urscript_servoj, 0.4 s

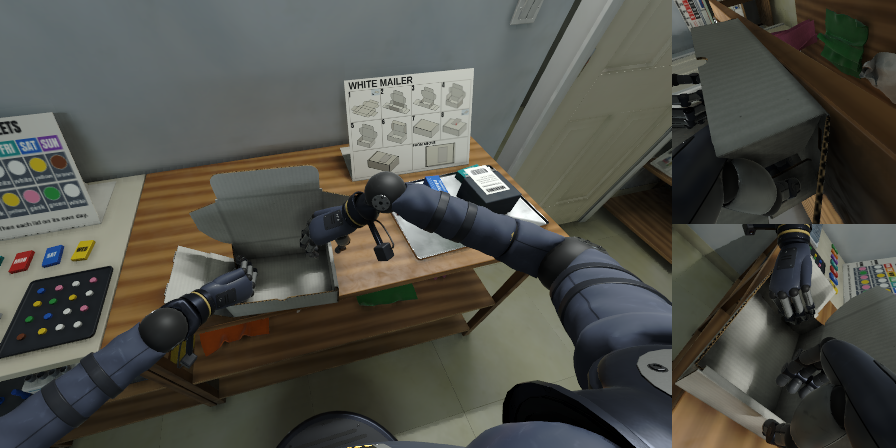R joints 45 41 -58 107 70 -61 -36, 491 -89 95, 20 -1 -98, 11 99 1, 37, tips 15 21 124, 21 72 125, 4 72 125, -12 73 122, -27 75 109. L joints 21 47 -57 109 14 -20 -48, 522 121 37, 90 0 -45, 7 99 14, 0, tips 16 -38 124, 21 -52 126, 4 -52 123, -12 -47 121, -28 -51 109. Torso joints 729. Base. Head -14 50. Camera 124 -19 636, 62 -16 -77, -24 -97 0
servoj([0.7871, 0.7218, -1.0050, 1.8703, 1.2157, -1.0590, -0.6214]) # right
rq_move(158) # right
set_thumb([0.015, 0.021, 0.124]) # right
set_index([0.021, 0.072, 0.125]) # right
set_middle([0.004, 0.072, 0.125]) # right
set_ring([-0.012, 0.073, 0.122]) # right
set_little([-0.027, 0.075, 0.109]) # right
servoj([0.3659, 0.8192, -0.9955, 1.9065, 0.2514, -0.3524, -0.8415]) # left
rq_move(255) # left
set_thumb([0.016, -0.038, 0.124]) # left
set_index([0.021, -0.052, 0.126]) # left
set_middle([0.004, -0.052, 0.123]) # left
set_ring([-0.012, -0.047, 0.121]) # left
set_little([-0.028, -0.051, 0.109]) # left
set_torso([0.729])
set_base([0.000, 0.000, 0.0000])
set_head([-0.2459, 0.8733])

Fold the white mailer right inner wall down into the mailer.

servoj([0.8117, 0.6165, -1.0304, 1.7873, 1.2072, -1.0920, -0.3779]) # right
rq_move(121) # right
set_thumb([0.015, 0.014, 0.124]) # right
set_index([0.021, 0.079, 0.125]) # right
set_middle([0.004, 0.080, 0.125]) # right
set_ring([-0.012, 0.080, 0.122]) # right
set_little([-0.028, 0.081, 0.109]) # right
servoj([0.3424, 0.8084, -0.9804, 1.8889, 0.2227, -0.3280, -0.8436]) # left
set_thumb([0.018, -0.051, 0.120]) # left
set_index([0.020, -0.043, 0.123]) # left
set_ring([-0.012, -0.046, 0.121]) # left
set_torso([0.728])
set_base([0.000, 0.000, 0.0005])
set_head([-0.2449, 0.8732])
